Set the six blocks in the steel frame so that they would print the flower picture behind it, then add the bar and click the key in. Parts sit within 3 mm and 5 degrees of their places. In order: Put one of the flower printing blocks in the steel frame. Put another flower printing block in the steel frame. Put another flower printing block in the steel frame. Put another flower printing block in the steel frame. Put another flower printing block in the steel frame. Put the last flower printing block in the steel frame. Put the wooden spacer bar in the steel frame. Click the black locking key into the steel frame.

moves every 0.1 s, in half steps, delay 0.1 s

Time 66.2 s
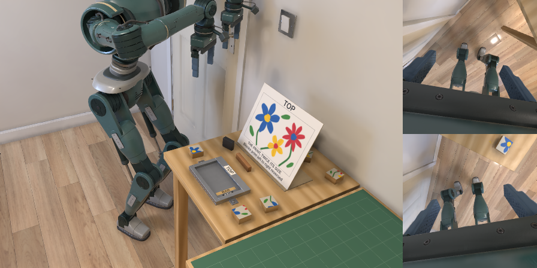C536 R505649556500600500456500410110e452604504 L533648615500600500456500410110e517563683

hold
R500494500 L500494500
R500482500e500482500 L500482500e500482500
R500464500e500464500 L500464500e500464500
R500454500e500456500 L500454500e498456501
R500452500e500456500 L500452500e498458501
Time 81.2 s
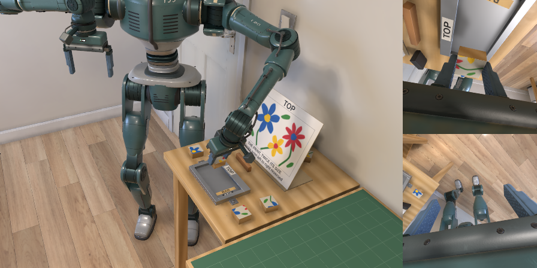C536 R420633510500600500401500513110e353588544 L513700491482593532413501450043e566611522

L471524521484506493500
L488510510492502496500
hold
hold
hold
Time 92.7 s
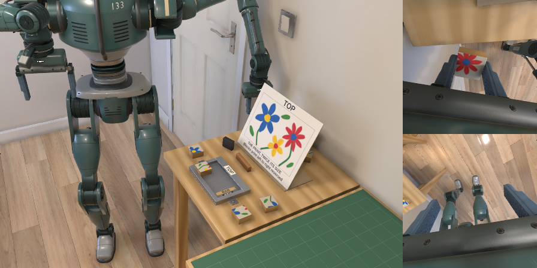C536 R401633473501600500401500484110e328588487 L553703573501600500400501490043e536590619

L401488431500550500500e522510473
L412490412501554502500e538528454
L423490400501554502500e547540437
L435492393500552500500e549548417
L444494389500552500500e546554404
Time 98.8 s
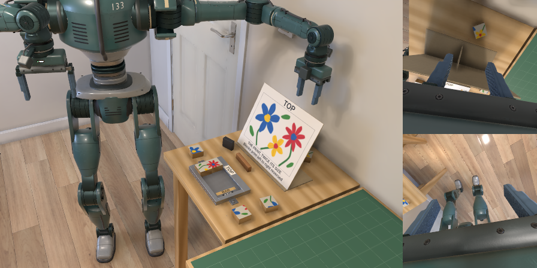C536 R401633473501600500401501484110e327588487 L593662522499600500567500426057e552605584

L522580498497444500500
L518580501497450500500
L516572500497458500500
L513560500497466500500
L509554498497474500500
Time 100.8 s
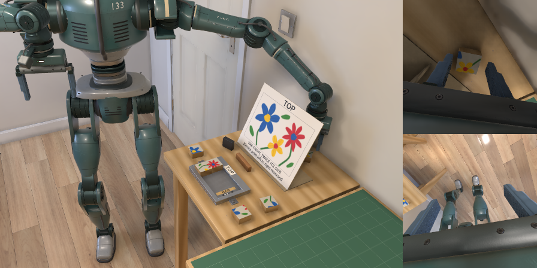C536 R401633473501600500401501484110e327588487 L602709521500600500591500458057e550619563

L502528499
L500518500
L500510500
hold
hold
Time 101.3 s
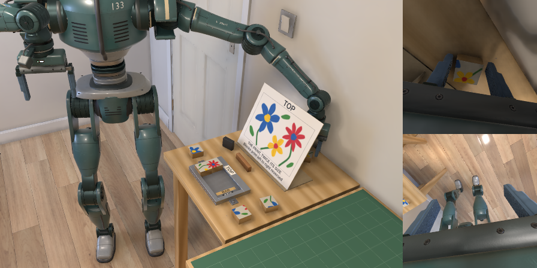C536 R401633473501600500401500484110e327588487 L602715521500600500591500459057e549622560

hold
L500500500500500500473
hold
hold
hold
hold
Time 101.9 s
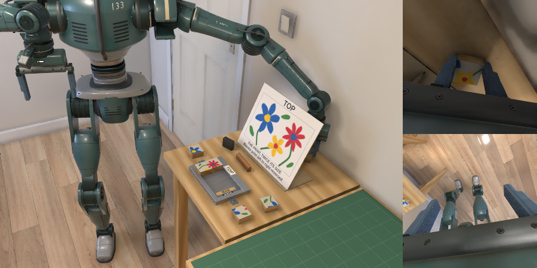C536 R401633473501600500401500484110e327588487 L602715521500600500591500459043e549622560

hold
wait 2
L500486500
L498472501500498500500
L498458501498488501500
L497450500497478503500
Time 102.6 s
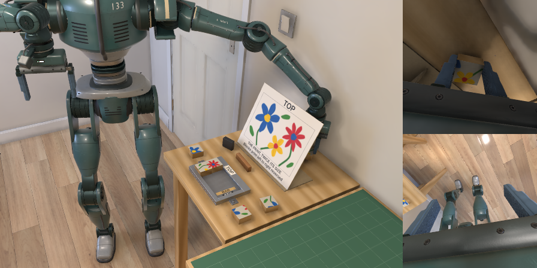C536 R401633473501600500401500484110e327588487 L602709521500600499593500462043e551618564

L494446499496472501500
L492448499497472500500
L492446499498482501500
L493444498
L496444498500504500500
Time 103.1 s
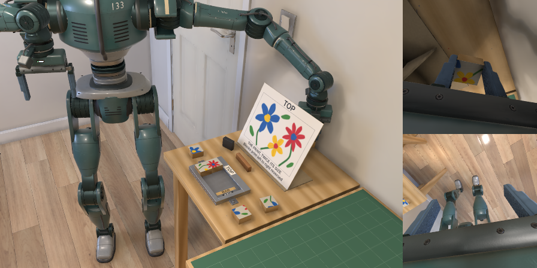C536 R401633473501600500401500484110e327588487 L600694521499600497598500480043e552610573

L494444499500512500500
L494444499501518502500
L496444501503524500500
L496436501504530499500
L497426500506536498500
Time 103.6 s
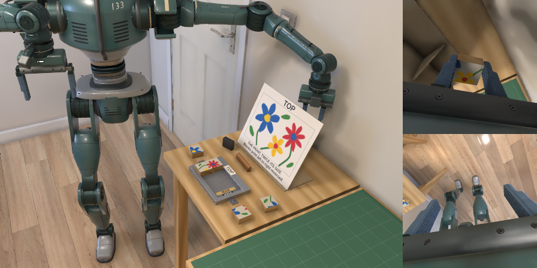C536 R401633473500600500401500484110e328588487 L599677521499600499592500462043e552607579

L502412506509544495500
L506402508511552494500
L493404501508558494500
L473412488505562496500
L446430477502560499500
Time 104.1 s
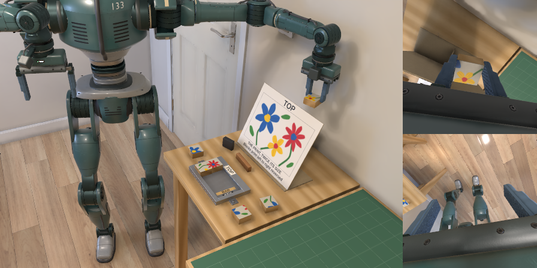C536 R401633473500600500401500484110e328588487 L596652521506600504562500421043e552604581

L423454464500554503500
L406490453498554504500
L395524443498556504500
L395550446501556504500
L402566451501556504500
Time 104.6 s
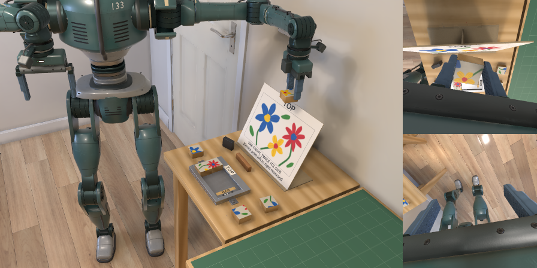C536 R401633473500600500401500484110e328588487 L571651509505600501512500401043e552604582

L407576454501556504500
L411582456500554503500
Re498500501 L414586456500554503500e502506460
L414586456500554503500
L414580456500554503500
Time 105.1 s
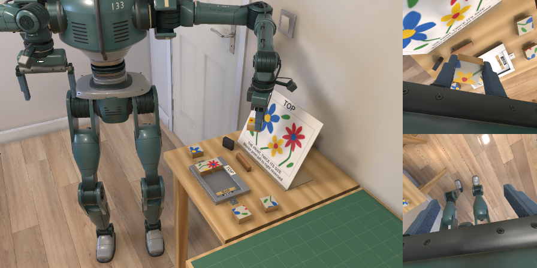C536 R401633473501600500401500484110e327588487 L546674496503600499460500408043e552607571

L413584459501552502500
L415584458501552502500
L416584459500554503500
L420578461500550503500
L431570465501544502500
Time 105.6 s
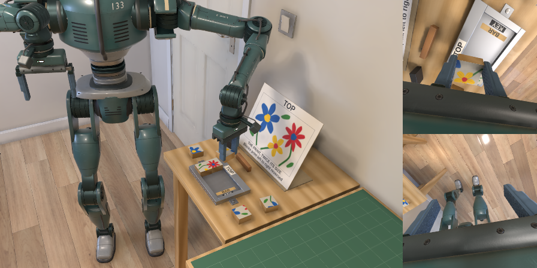C536 R401633473500600500401500484110e327588487 L522697486500600500420500439043e548615551

L449550474500532500500
L469530484500520500500e485510466
L487512493
L496502498500502500500
hold
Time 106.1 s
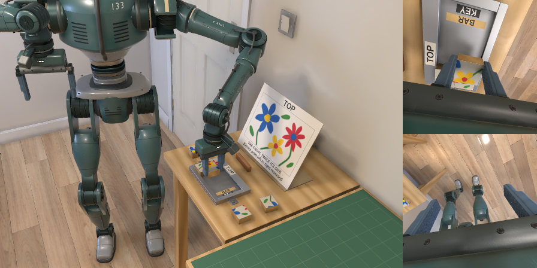C536 R401633473501600500401500484110e328588487 L514705482500600500411500454043e545619543

hold
L502518499500498500500
L505534496
L503534497
L499526498
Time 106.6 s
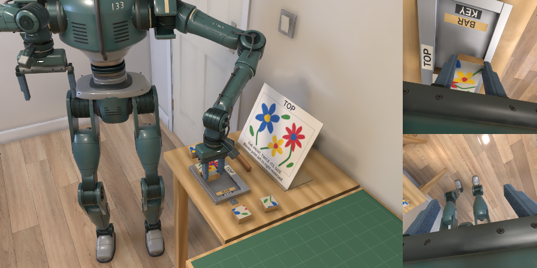C536 R401633473501600500401500484110e328588487 L514711482500600500411500453043e544621542

L494516502
L490508503
L491504502
hold
hold
L498502501
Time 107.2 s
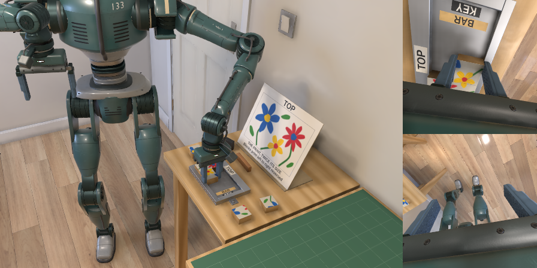C536 R401633473501600500401500484110e328588487 L513713482500600500412500453043e543622541

L500500500500500500510
L500500500500500500507
hold
hold
L500498500
L500488500
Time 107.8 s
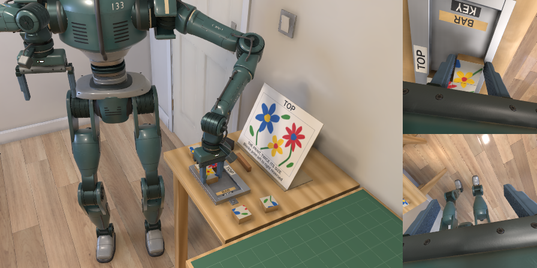C536 R401633473501600500401500484110e327588487 L513713482500600500412500453050e543622541

L500474500
L500460500
L503452497
L509458485497500500500
L519470469497500500507
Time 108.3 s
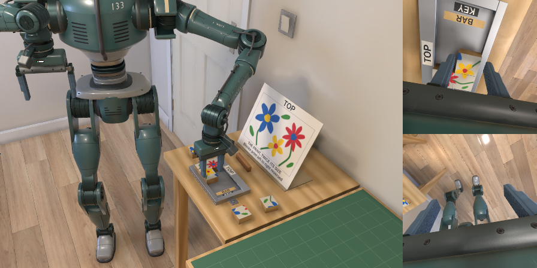C536 R401633473501600500401500484110e328588487 L513704481500600500412500453050e545619543

L536486443496500498500
L549498417493500495500e479500458
L558504403491500495500e469504443
L561506397491502495500
L557514405491502495500
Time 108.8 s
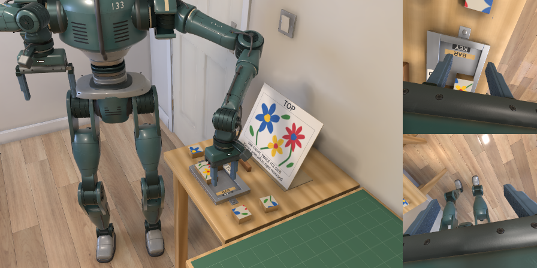C536 R401633473501600500401500484110e327588487 L525702461503600494412500453057e538620531

L549520420492500496500
L534522447495500497500
L519518469
L508512488
L502504496499500498500
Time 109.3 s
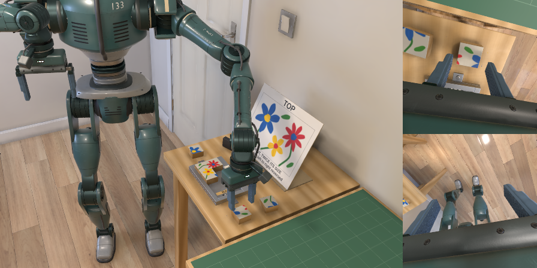C536 R401633473501600500401500484110e327588487 L535706445505599489411500454057e528625521

hold
L500500500
L500504500
L500516500
L500530500500498500500
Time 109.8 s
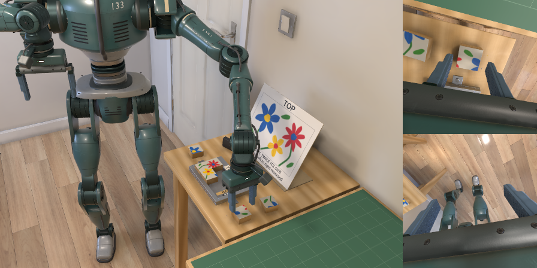C536 R401633473501600500401500484110e327588487 L535707445506599489411500454057e528626521

L500534500
L500530500
L499518498
L500510500
L500504500
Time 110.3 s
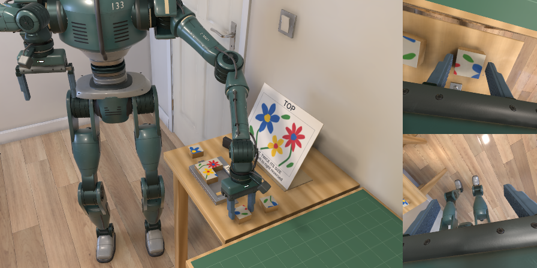C536 R401633473501600500401500484110e327588487 L535714445506599489412500453057e524630520

hold
hold
L500500500500500500473
hold
hold
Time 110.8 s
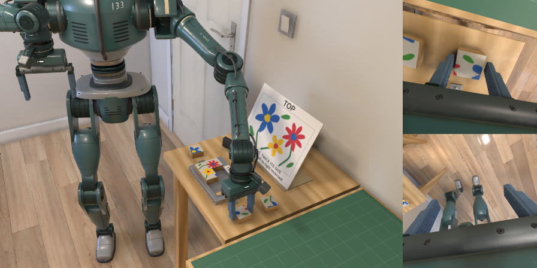C536 R401633473501600500401500484110e327588487 L535715445506599489412500453043e524630520

hold
hold
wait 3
L500486500
L501470502500496500500
L508458509500482500500
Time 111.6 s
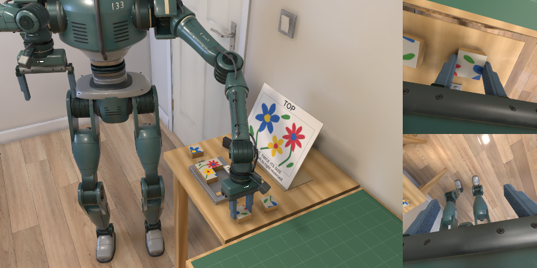C536 R401633473501600500401500484110e327588487 L535713445506599489412500453043e526628520

L515454522500464500500e535466521
L518462542500448500500e544466536
L513478561500436500500e547474549
L498490571500430500500e543482553
L481494572498428501500e535488547
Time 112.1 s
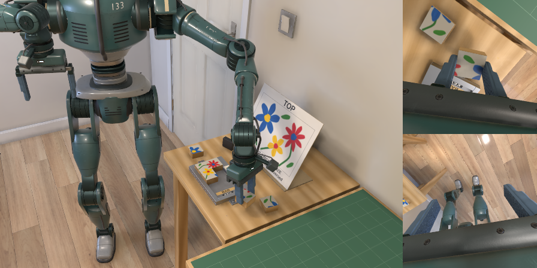C536 R401633473501600500401501484110e327588487 L538703455511599492441500419043e538621531

L471498569500428500500e526492538
L466500566501426502500e520494535
L463500566501426502500e518494532
L463500568500428500500
L464502567500432500500
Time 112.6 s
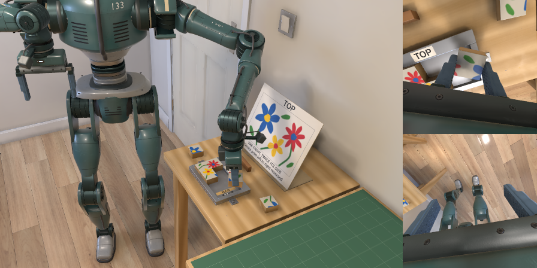C536 R401633473501600500401500484110e327588487 L530703475513599501506500400043e544619541

L469506563498440501500
L479510547500458500500
L487512528500474500500
L492510512
hold
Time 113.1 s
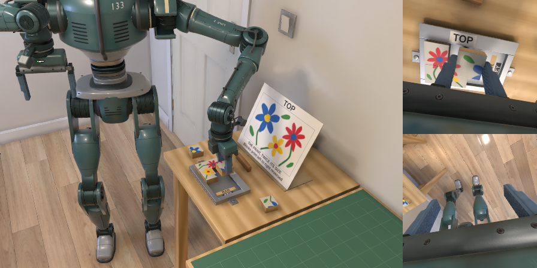C536 R401633473501600500401501484110e327588487 L524705488512599506546500411043e546620547

L502500499
hold
hold
hold
L500512500
L498524501
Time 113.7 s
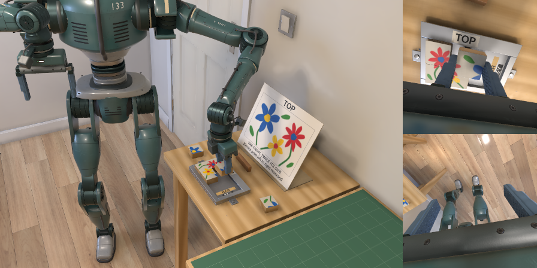C536 R401633473501600500401500484110e328588487 L524706488512599506546500411043e546620547

L494522499
L492512496
L495512497
L496516498
L497518500
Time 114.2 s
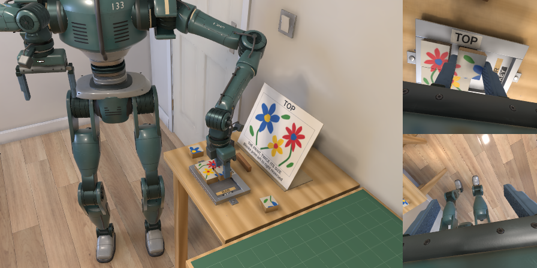C536 R401633473501600500401500484110e328588487 L523711487512599506546500411043e545622545

L497518500
hold
L499504498
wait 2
L499502498
L500500500500500500510
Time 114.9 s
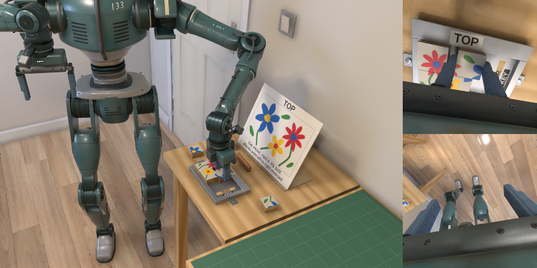C536 R401633473501600500401500484110e327588487 L523713487512599506546500411043e544623545

L500500500500500500504
L500498500
L500488500
L500474500
L500462500e508478507
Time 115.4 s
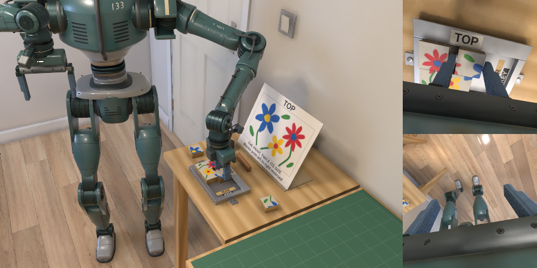C536 R401633473501600500401500484110e327588487 L523710487512599506546500411047e545622545

L498454504
L493458513498500501500
L481468528498502504510
L463484553499504506500
L446498574498504507500
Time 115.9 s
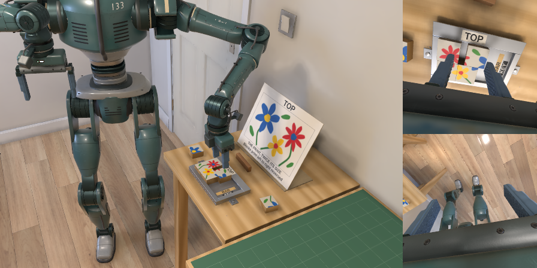C536 R401633473501600500401500484110e328588487 L518701494509599505544500410057e548617552

L438508588496504508500
L436512592495506509500
L441516586495506509500
L449520574498504510500
L466522550499502506500e502498512
